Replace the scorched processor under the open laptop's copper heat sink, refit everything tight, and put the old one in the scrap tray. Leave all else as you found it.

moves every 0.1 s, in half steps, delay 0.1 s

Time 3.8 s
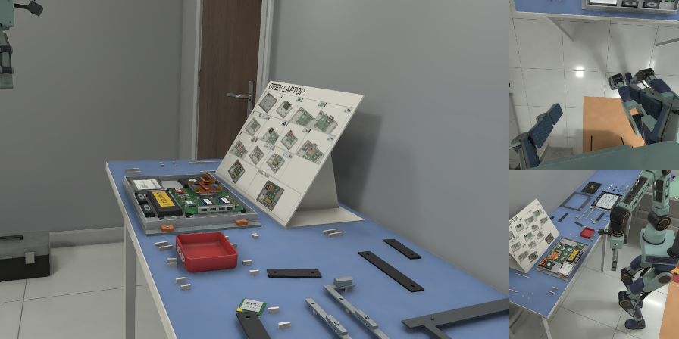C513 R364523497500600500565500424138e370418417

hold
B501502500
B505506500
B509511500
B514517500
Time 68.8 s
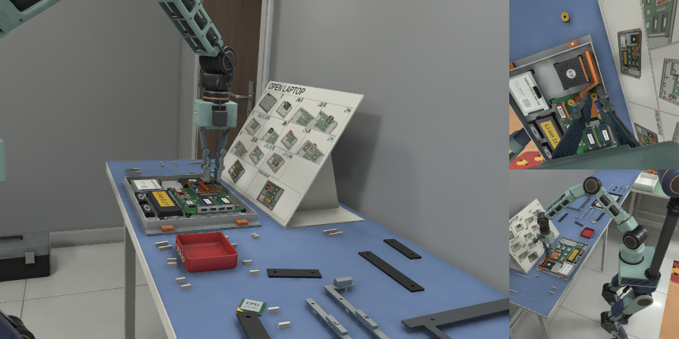C513 R478572528500600500594500535014e433452470

R498494500499402498500
R498496500500384500500
R500502498500384500500e521526466
R500504498500382500500
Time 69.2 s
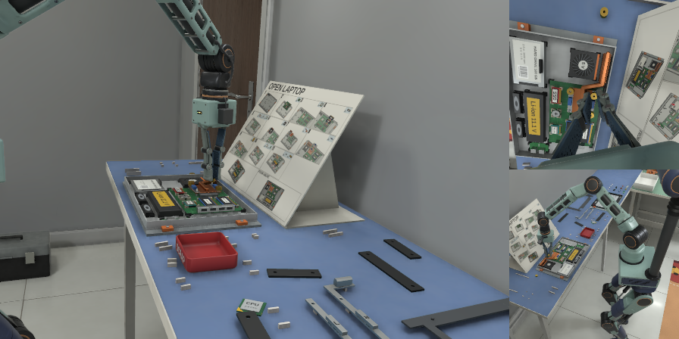C513 R478571528500600500550500587014e437456464

R499502498500382500500
R498500500500382500500
R499500498500390500500
R499500498500430500500
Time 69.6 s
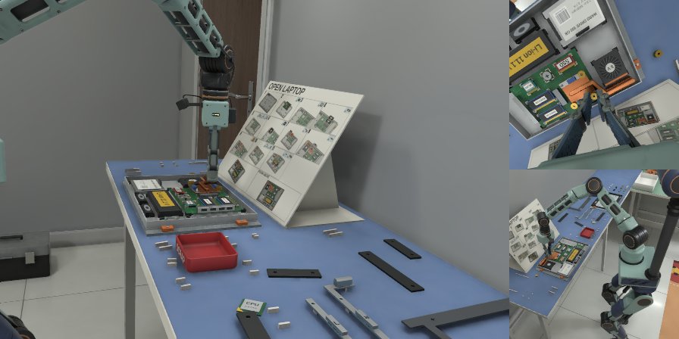C513 R478571528500600500465500594014e440461459

hold
hold
hold
R498492500498516501500e500498502
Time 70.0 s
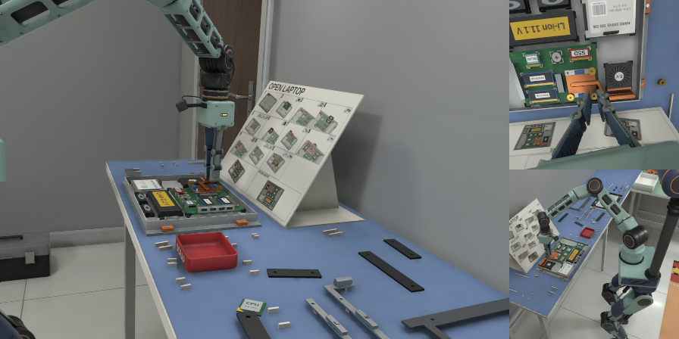C513 R478571528500600501446499584014e441461458

R496482501498534501500
R487480511500564500500
R476482523500588500500
R461486538500598500500
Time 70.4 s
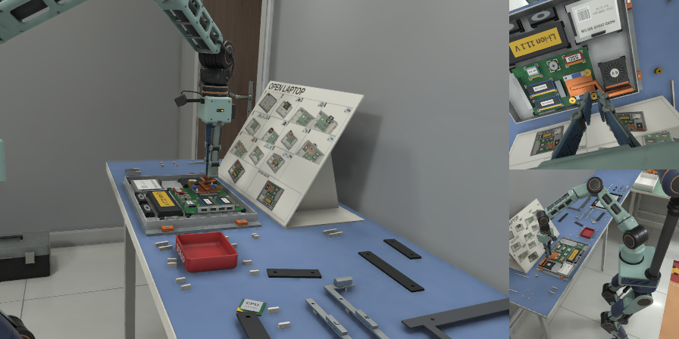C513 R477569528500600500470500595014e439459459

R450492549500598500500
R448496551500594500500
R450498549500592500500e473480549
R451500547502596500500
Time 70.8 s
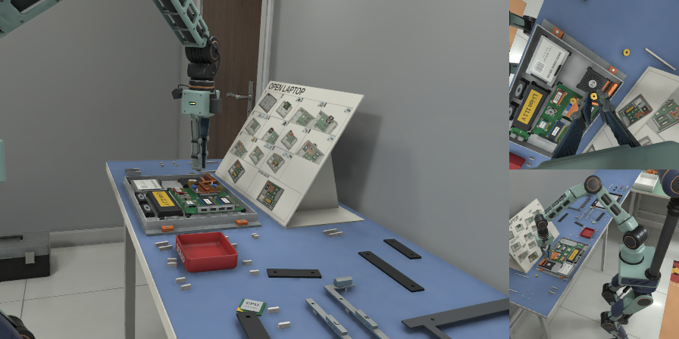C513 R466566539501600500548500588014e431450473

R451500547502600500500
R451500547501600502500
R453502546500598502500
R456506542500600500500
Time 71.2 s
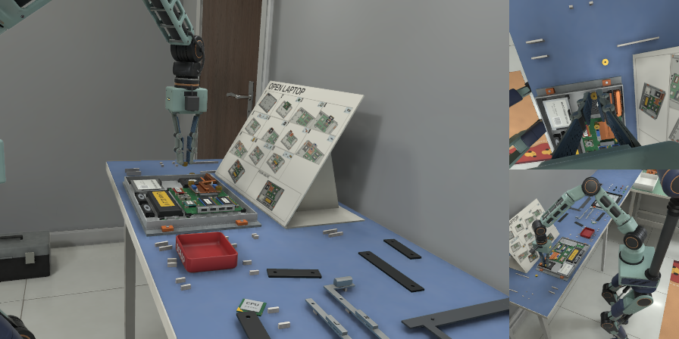C513 R455567549500600500595500532014e424447485

R459512541500602500500
R467522533502600500500
R475528527502598500500
R481536518502600500500e484508539
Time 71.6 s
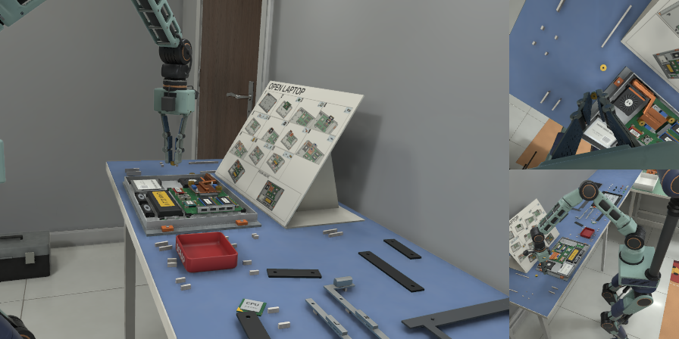C513 R447570557500600500591500458014e417446496

R489540512500592500500
R495536503500562500500
R500524502500532500500
R500512500500512500500
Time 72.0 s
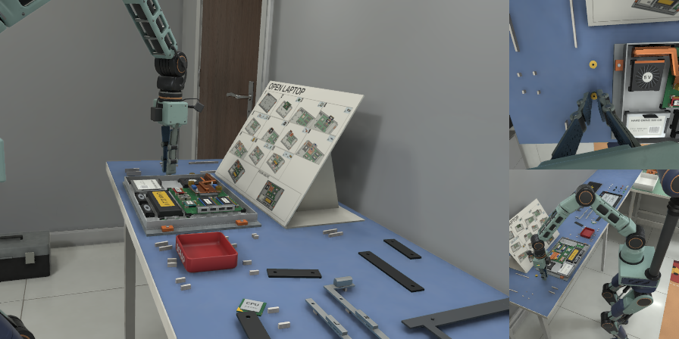C513 R445578559500600500554500416014e415449502

R500504500500504500510
R500502500500500500508
hold
hold
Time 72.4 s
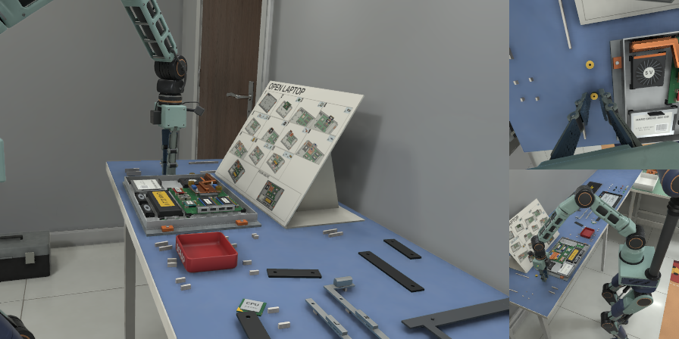C513 R445579559500600500551500414022e415449502

hold
hold
R500486500500510500500
R500470498500524500500
R506456491502554500500
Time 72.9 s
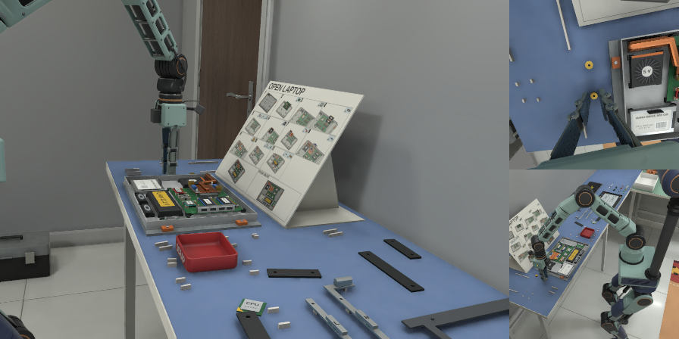C513 R445576559500600500544500410022e413447502

R515452483500582500500
R526458470500594500500
R535468461500596500500
R544482447500596502500
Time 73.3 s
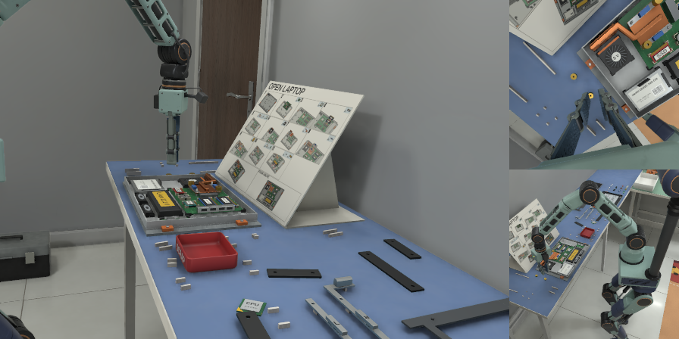C513 R450567553500600500479500402022e408441500

R550492441500596502500
R556498436500596500500
R556498436500598500500e507498487
R555500438500598500500e511502488
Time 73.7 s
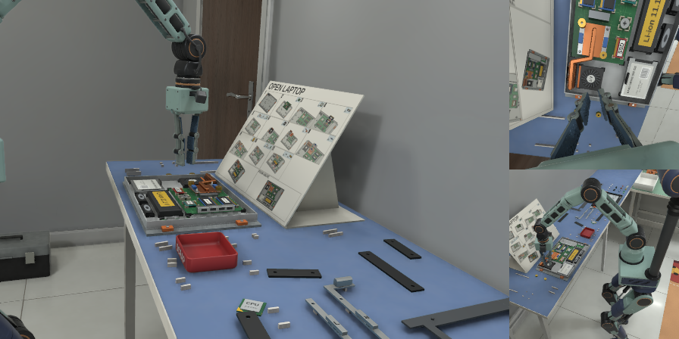C513 R461566540500600500419500441022e408440497

R555500438500596500500
R556500436500592500500
R558500436500590500500
R556504436500586500500
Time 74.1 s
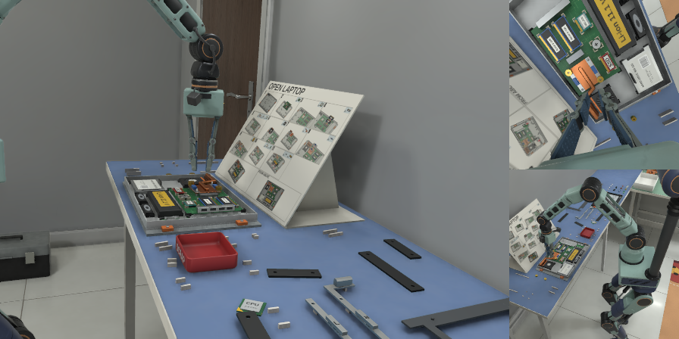C513 R474566526500600501400500507022e411441496

R556508436500586500500
R541510455500580500500
R523512473498570500500
R511508490498546500500
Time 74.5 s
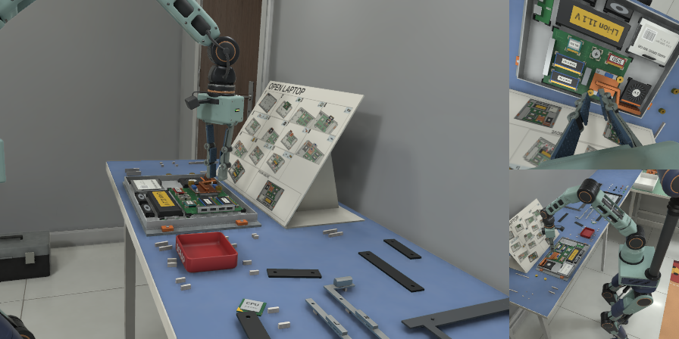C513 R482568516499600501419499558022e414444496

R503504497500522500500
hold
hold
hold
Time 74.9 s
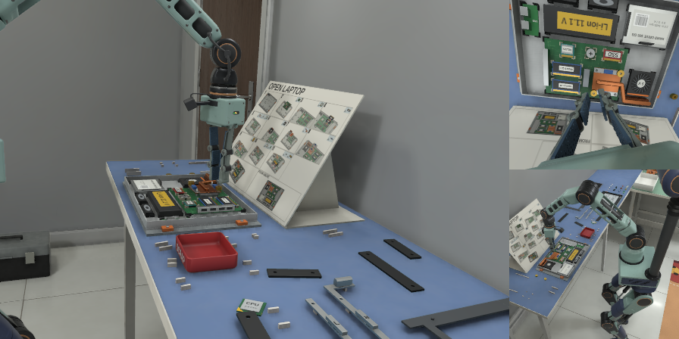C513 R483568515500600501429499571022e415445498

hold
hold
R500512498
R500522498
R500522500
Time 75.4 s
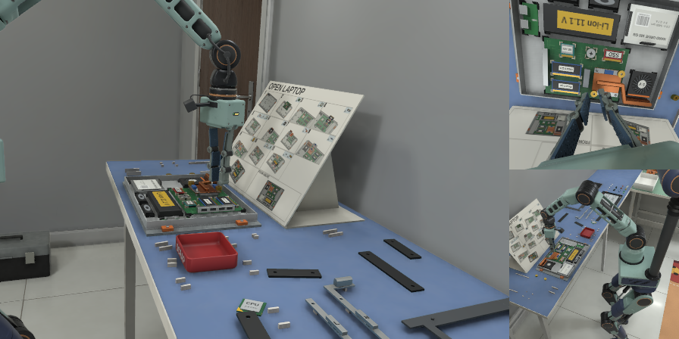C513 R483571515500600500429499570022e415446498

R500516500
R500508500
hold
R500502500498500500478
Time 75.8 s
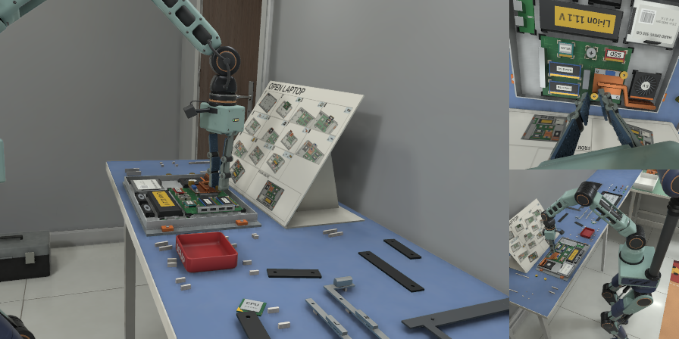C513 R483573515500600501429499570022e416447499

hold
hold
R500502500
hold
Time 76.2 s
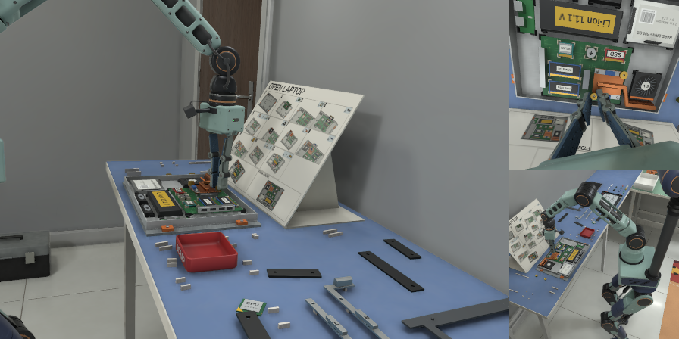C513 R483573515500600500429500570014e416448499

hold
hold
hold
R500502500500454500500
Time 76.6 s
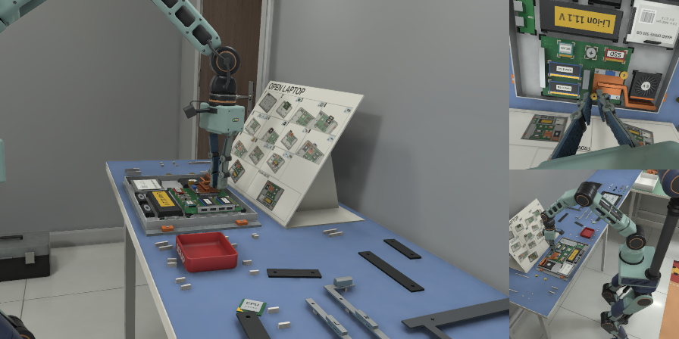C513 R483573515500600500429500570014e416448499

R500502500500408500500
R500502500500390500500e518492461
R500502500500390500500
R500502500500390500500
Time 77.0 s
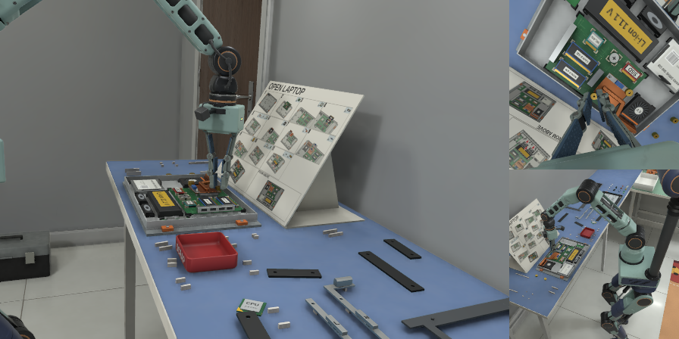C513 R483573515500600500400500503014e419446492

R500502500500390500500
R500502500500390500500
R500502500500388500500
R500502500500390500500
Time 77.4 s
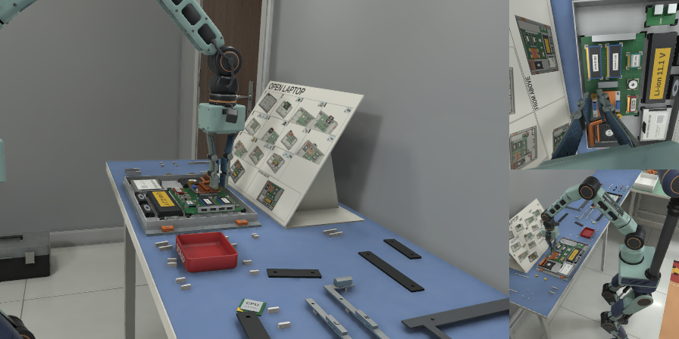C513 R483573515500600500431500427014e423446486

R500502500500390500500
R498502500500388500500e521504460
R499502498500388500500
R499502498500390500500
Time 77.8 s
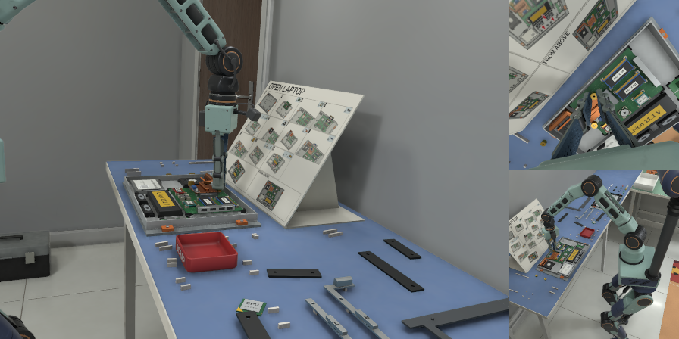C513 R483573515500600500507500400014e426446478

R499502498500388500500
R499502498498388500500
R499502498498392500500
R499502498498390500500
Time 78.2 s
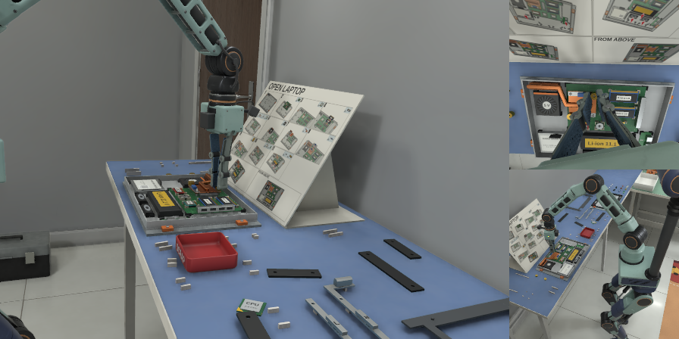C513 R483573515500600500579500438014e430448471

R499502498498388500500e520516462
R499502498498388500500
R499502496500390500500
R499502496500390500500
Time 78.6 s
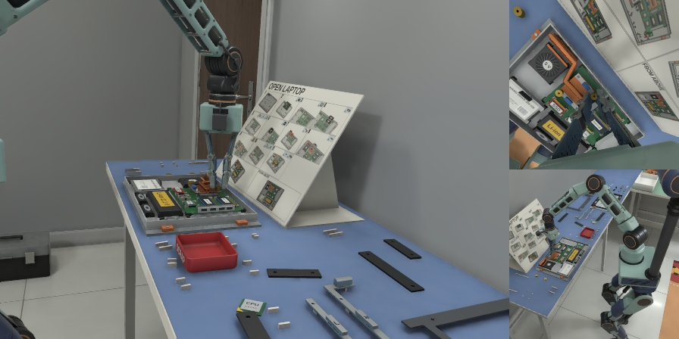C513 R483573515500600501598500517014e433451463

R499502496498390500500
R499502496498390500500
R501502496498390500500
R501502496498390500500
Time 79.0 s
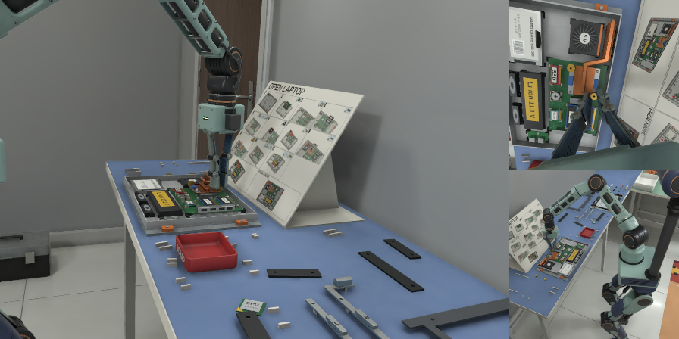C513 R483573515500600500562499578014e436454459

R501502496498394500500e518528470
R501502496498422500500
R501502496500454502510
R501502496500478502506
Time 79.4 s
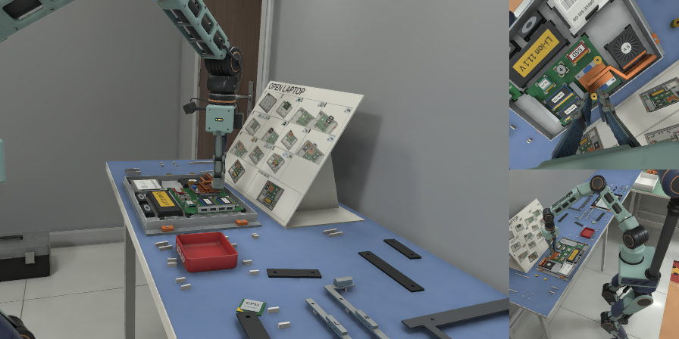C513 R483572515500600500497500600015e439459452

hold
hold
hold
hold
R498500501500550500500
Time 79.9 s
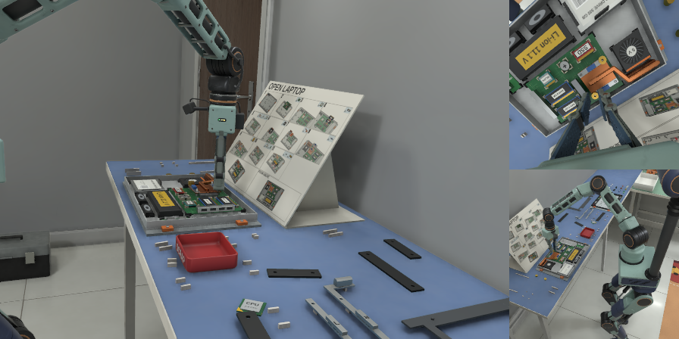C513 R483572515500600500494500600020e439460452

R500500502500600500500
R501498502500616500500
R502498500500620500500
R500500500500620500500e484478531
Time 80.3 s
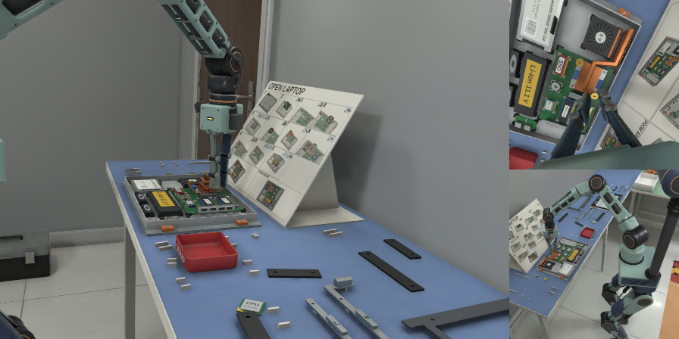C513 R483572515500600500568500574020e436454458

R500500500500620500500
R500500500500622500500
R500498500500620500500
R500498500500618500500
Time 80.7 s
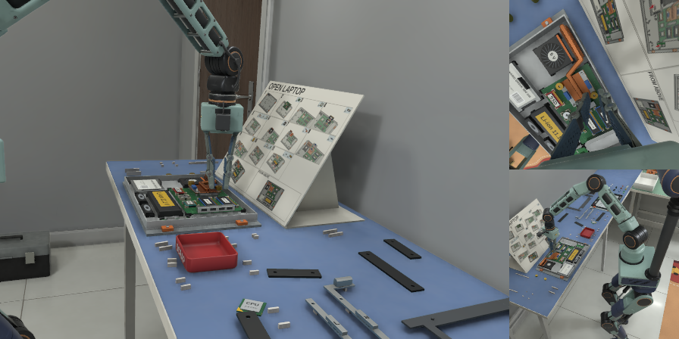C513 R483572515500600500600500492020e432449466

R500500500500616502500
R502500500502618500500e486490530
R502500500500620500500
R498500500500620500500
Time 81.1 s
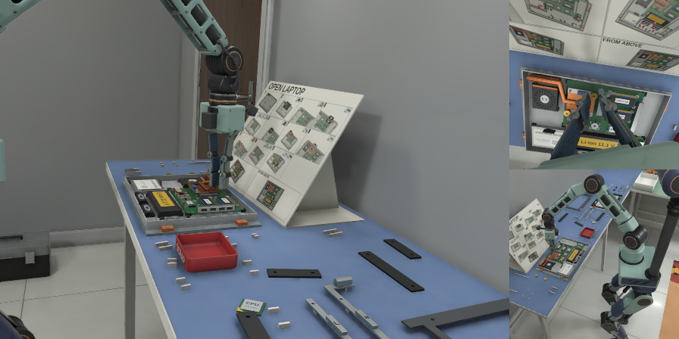C513 R483572515500600500566500425020e429448471

R500500502500618500500
R500500500500616500500
R500500500502620500500
R500500500502618500500e485496527
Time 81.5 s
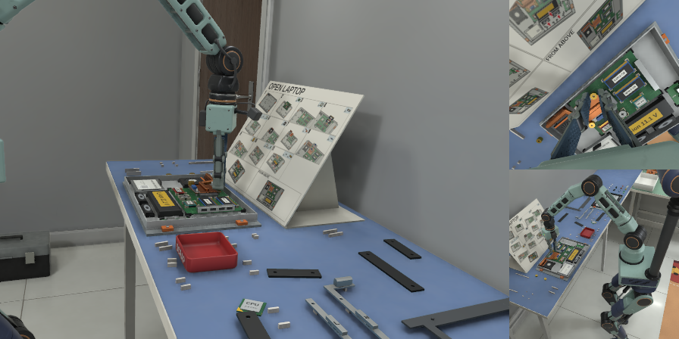C513 R483572515500600500471500404020e424445481

R500500500500618500500
R500500500500618500500
R500500502500620500500
R500500500500618502500
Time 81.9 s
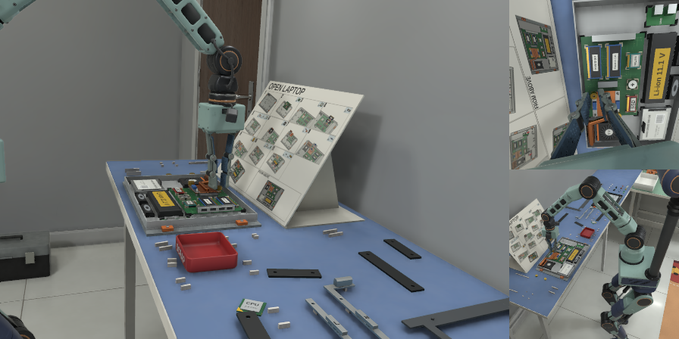C513 R483572515500600500407500463020e421445489

R500500500501616502500
R500502500500616500500e486504530
R498502500500614500500
R500504500500586500500
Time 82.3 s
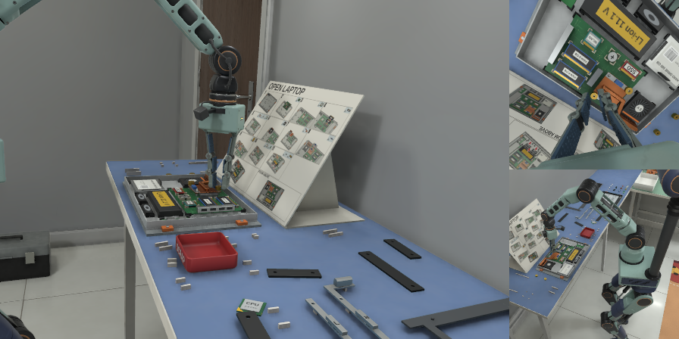C513 R483572515500600500412500547020e418446496

R500502500500550500480
R500502500500524500500
R500502500
hold
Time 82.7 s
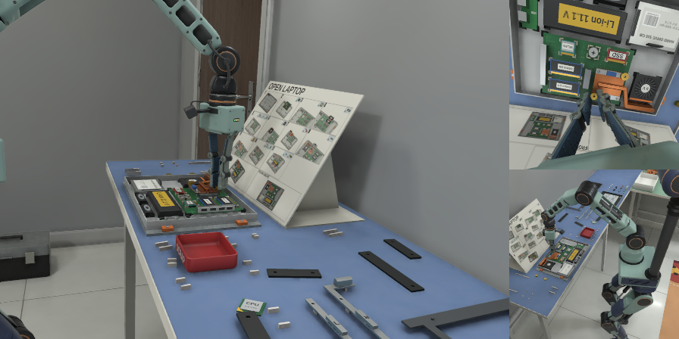C513 R483573515500600500426500567015e417447498

hold
hold
hold
hold
R500500500500454500500
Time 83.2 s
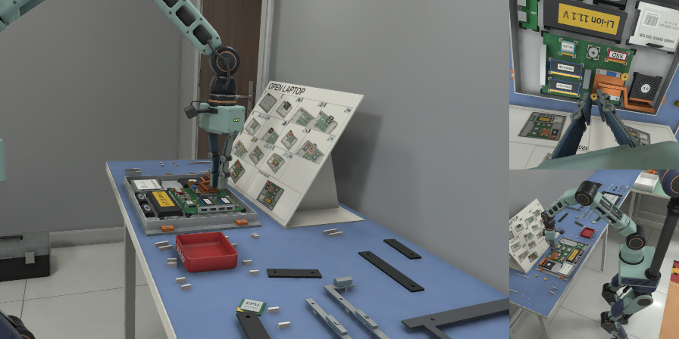C513 R483573515500600500425500567014e417447498

R500500500498408500500
R500500500498392500500
R500500500500390500500
R500500500500388500500
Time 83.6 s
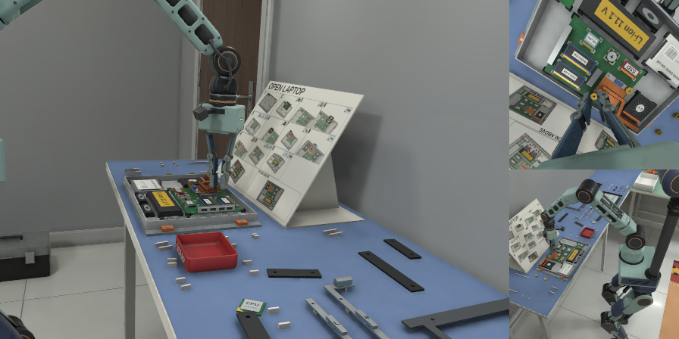C513 R483573515500600500400500508014e420446492

R500500500500390500500
R500500500500390500500e519498459
R500500500500392500500
R500500498500390500500
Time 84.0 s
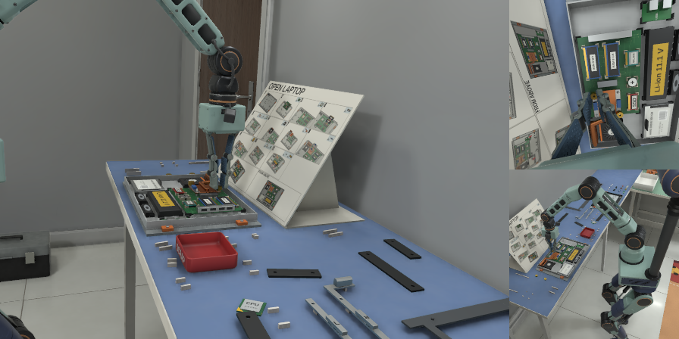C513 R483573515500600500427500431014e423446484

R500500498500392500500
R499500498500388500500
R499500498500390500500
R499500498500390500500
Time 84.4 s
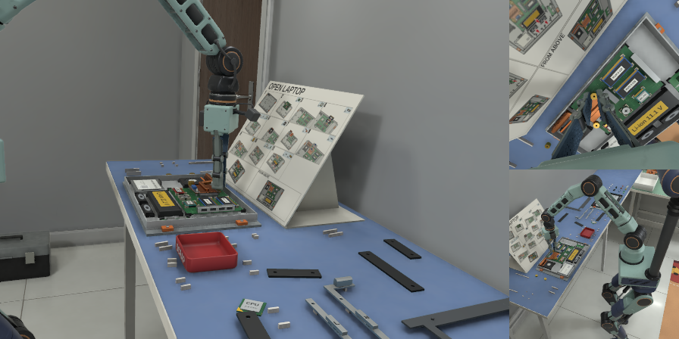C513 R483573515500600500501500400014e426446478

R499500498500390500500
R499500498498392500500e520510464
R499500498498390500500
R499500498500390500500
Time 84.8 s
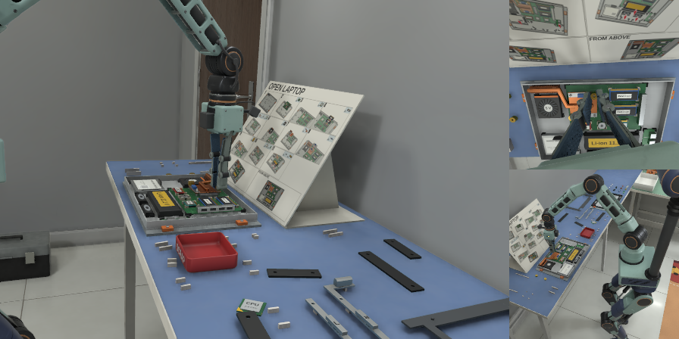C513 R483573515500600500574500433014e430448470

R499500498500388500500
R499500498498390500500
R499500498498390500500
R499500496500390500500
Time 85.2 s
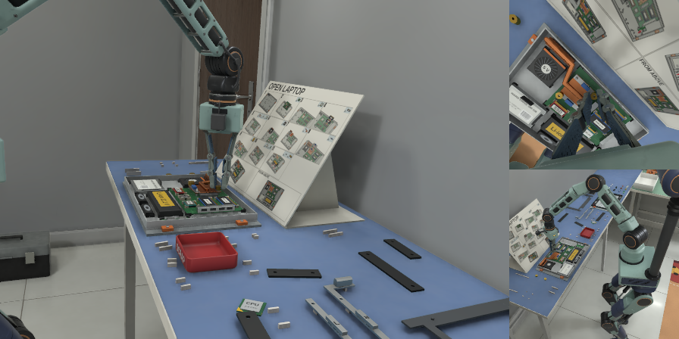C513 R483573515500600500600500510014e434451463

R499500496500390500500
R499500496498390500500e517524465
R499500496498396500500
R501500496500422500500
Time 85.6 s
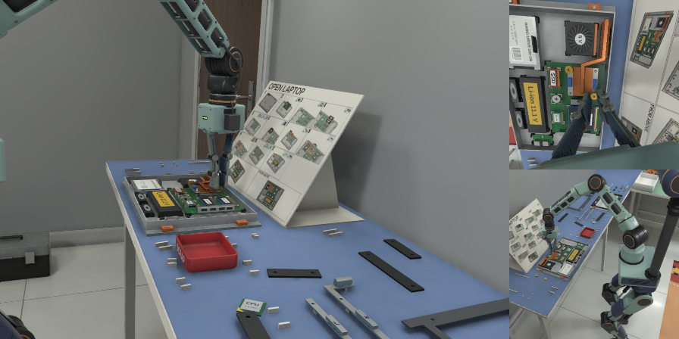C513 R483572515500600500560500580014e437456456

R501500496500454500510
R501500496500478500506
R499502498
hold
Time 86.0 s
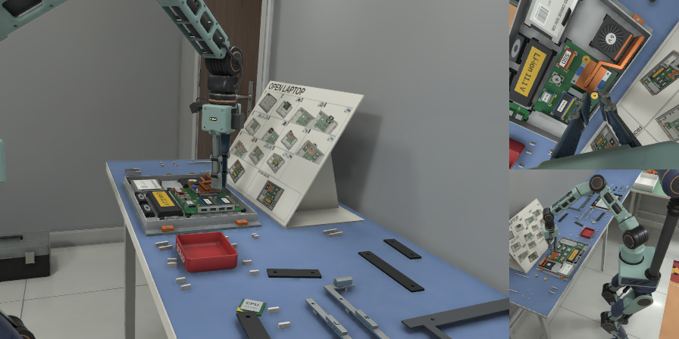C513 R483572515500600500532499595020e438457454

hold
hold
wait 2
R500500502500546502500
R500498502500592502500
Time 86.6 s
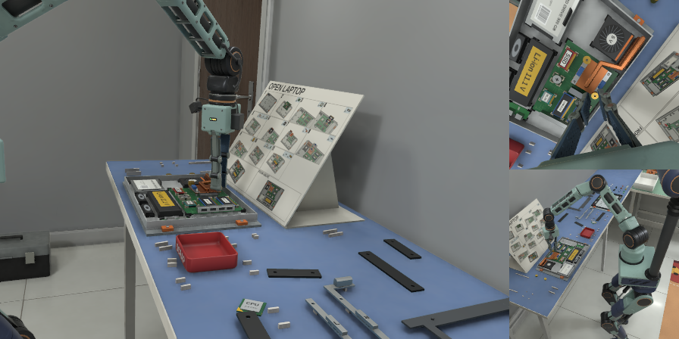C513 R483572515500600501537499593020e437456456

R502498500500610500500
R500498498500612500500
R500500500500610500500e487484528
R500500500500610500500
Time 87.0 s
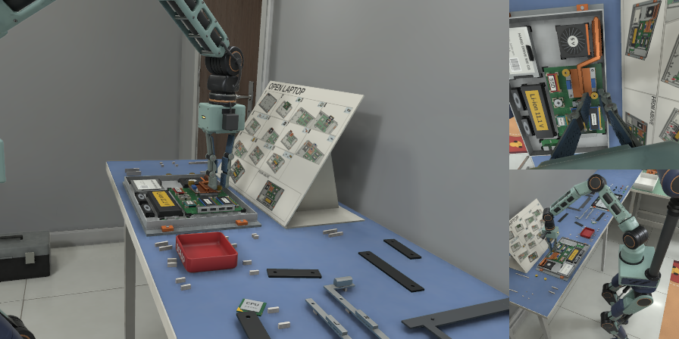C513 R483572515500600500593500537020e434451462

R500500500500610500500
R500498500500610500500
R500500500500610500500
R502500500500608500500
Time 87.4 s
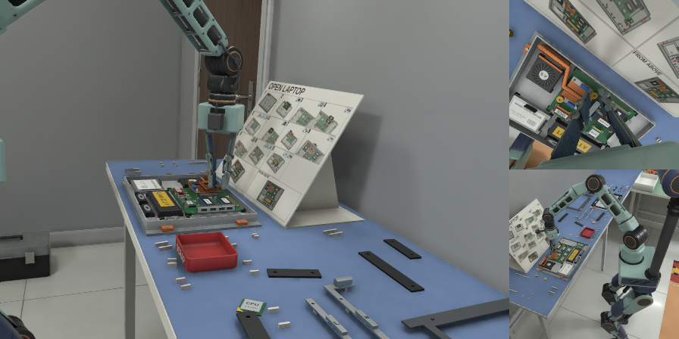C513 R483572515500600500590500456020e430448470

R500500500502610500500
R500498500502610500500
R500500500500612500500e487494528
R500500502500610502500
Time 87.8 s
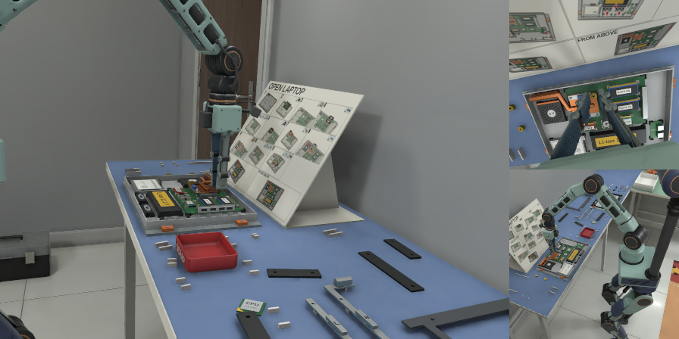C513 R483572515500600501528500404020e427446476

R500500500500610502500
R500500500500608500500
R500500500500610500500
R500500500500610500500
